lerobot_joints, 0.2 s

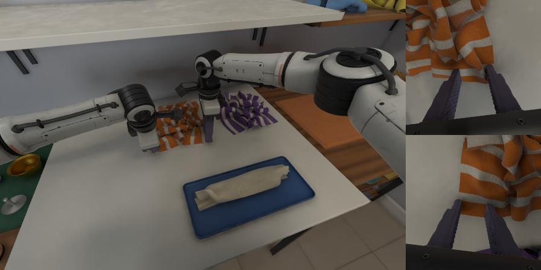R joints 94 11 -108 53 -76 78 -49, 595 -109 809, 0 0 -100, 100 -3 0, 39. L joints 81 22 -88 91 57 -83 -11, 578 87 817, 42 6 -91, -90 -14 -42, 42. Torso joints 285. Base. Head -10 45. Camera 150 -14 1257, 70 -12 -71, -17 -99 0
{"right_j1.pos": 93.9, "right_j2.pos": 11.4, "right_j3.pos": -108.5, "right_j4.pos": 53.5, "right_j5.pos": -76.1, "right_j6.pos": 78.3, "right_j7.pos": -48.6, "right_grip.pos": 30, "left_j1.pos": 80.9, "left_j2.pos": 22.4, "left_j3.pos": -88.5, "left_j4.pos": 90.5, "left_j5.pos": 57.2, "left_j6.pos": -82.8, "left_j7.pos": -10.8, "left_grip.pos": 33, "t1.pos": 285.5, "forward.pos": 0.0, "left.pos": 0.0, "turn_left.pos": 0.0, "pan.pos": -9.9, "tilt.pos": 45.0}

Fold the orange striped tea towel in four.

{"right_j1.pos": 93.2, "right_j2.pos": 11.0, "right_j3.pos": -108.5, "right_j4.pos": 52.5, "right_j5.pos": -76.4, "right_j6.pos": 78.0, "right_j7.pos": -50.3, "right_grip.pos": 29, "left_j1.pos": 80.3, "left_j2.pos": 22.1, "left_j3.pos": -88.8, "left_j4.pos": 89.6, "left_j5.pos": 56.7, "left_j6.pos": -82.1, "left_j7.pos": -11.1, "left_grip.pos": 33, "t1.pos": 285.4, "forward.pos": -0.1, "left.pos": 0.0, "turn_left.pos": 0.0, "pan.pos": -9.8, "tilt.pos": 45.0}
